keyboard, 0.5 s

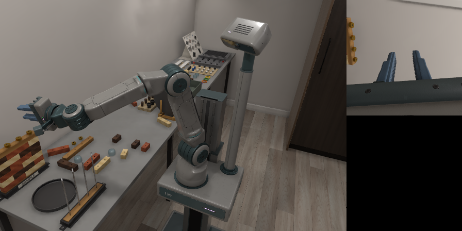R -504 456 794, -93 13 33, -19 -97 -15, 28. Base. Camera 980, 2 50 87, 100 -3 0

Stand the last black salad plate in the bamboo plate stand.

> a7 f79 w40 k16 e23 l10
